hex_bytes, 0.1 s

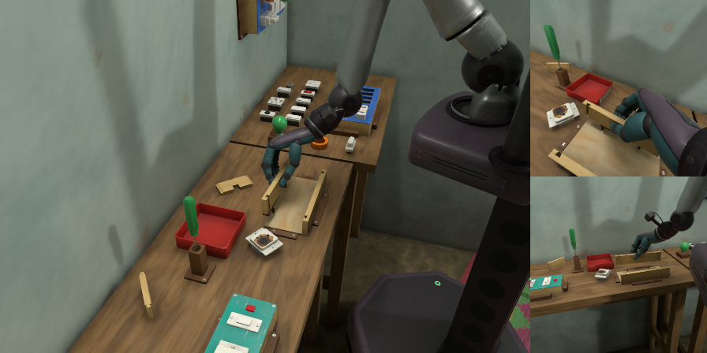R 20 606 800, -19 87 -45, -97 -10 22, 7, tips 16 37 125, 21 60 125, 5 57 125, -13 53 122, -28 55 109. Camera 682, -1 60 80, 100 2 0

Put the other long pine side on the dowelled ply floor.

7E77F9825800800800FFF800800800800800800800800800800800800800800800
